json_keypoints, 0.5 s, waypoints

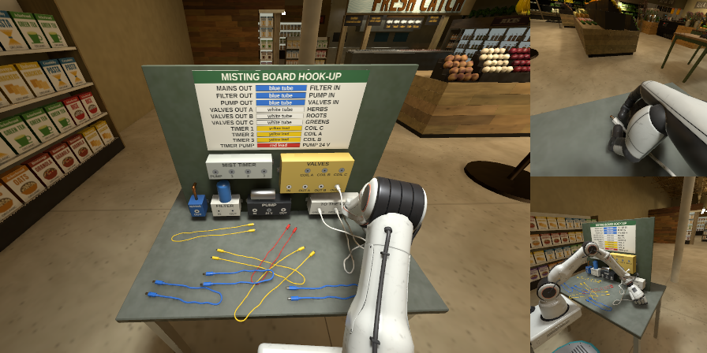R 641 -375 785, 38 -27 -88, -59 -81 0, 4, tips 25 48 152, 26 86 153, 9 61 101, -14 57 91, -30 56 82. Base. Camera 29 159 1584, 80 3 -59, 4 -100 0
{"arm": {"points": [595.1, -342.6, 890.9, 647.9, -365.8, 785.0, 633.7, -385.2, 784.9], "thumb": [25.0, 48.4, 151.5], "index": [25.6, 86.0, 153.4], "middle": [9.0, 61.4, 101.2], "ring": [-13.7, 57.1, 90.7], "little": [-30.2, 55.9, 81.5]}, "base": [0.0, 0.0, 0.000]}

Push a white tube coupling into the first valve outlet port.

{"arm": {"points": [594.7, -342.0, 885.8, 650.9, -360.8, 780.0, 630.3, -388.9, 779.8], "thumb": [24.4, 40.8, 154.4], "index": [24.5, 92.6, 156.2], "middle": [8.7, 61.7, 105.0], "ring": [-13.7, 57.4, 93.9], "little": [-29.9, 55.9, 84.6]}, "base": [0.1, 0.0, 0.000]}
